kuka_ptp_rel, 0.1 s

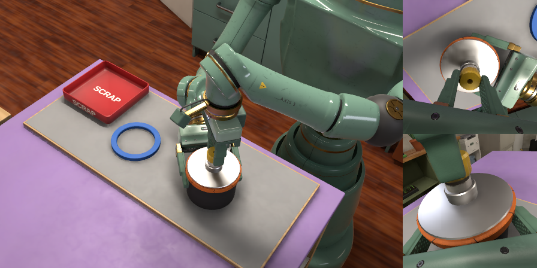R joints 27 14 -22 109 -146 62 -44, 555 -30 56, 57 75 -32, 80 -61 0, 104. L joints 96 -3 -70 61 126 -133 -103, 555 -30 141, -1 -1 -100, -55 -84 1, 32. Torso joints 275. Base. Camera 1065 325 847, -54 -42 -73, -66 75 6

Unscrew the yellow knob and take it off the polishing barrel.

R: GRIP(93.5)
L: PTP_REL {A1 1.26, A2 0.42, A3 -2.35, A4 0.06, A5 0.85, A6 2.34, A7 10.55}
L: GRIP(22.2)
